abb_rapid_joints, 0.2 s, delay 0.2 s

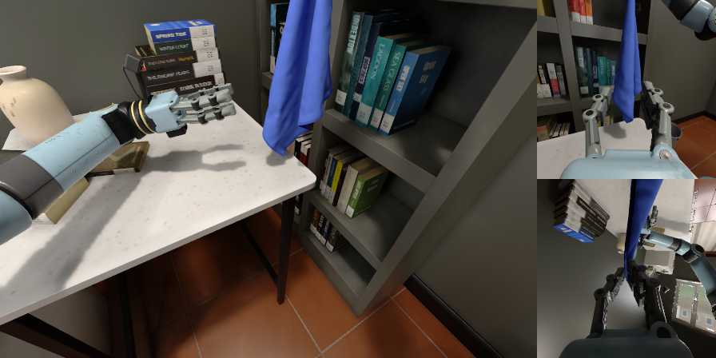R joints 70 -14 63 50 -110 -72, 599 69 1157, -5 79 -60, -94 -24 -24, 3. L joints 20 21 68 -57 77 -96, 553 206 921, 37 -91 21, -93 -37 0, 50. Torso joints 417. Head 15 42. Camera 156 22 1100, 72 19 -67, 26 -97 0
T_ROB_R: MoveAbsJ [69.7,-14.4,62.6,50.0,-109.5,-72.1], vmax, fine, tool0;
T_ROB_R: g_MoveTo 2.5;
T_ROB_L: MoveAbsJ [20.2,20.6,68.0,-57.2,76.7,-96.2], vmax, fine, tool0;
T_ROB_L: g_MoveTo 50.1;
Set_torso [416.6];
Set_head [15.0,42.0];

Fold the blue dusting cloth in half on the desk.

T_ROB_R: MoveAbsJ [68.8,-14.5,64.4,49.9,-109.5,-107.1], vmax, fine, tool0;
T_ROB_R: g_MoveTo 0.0;
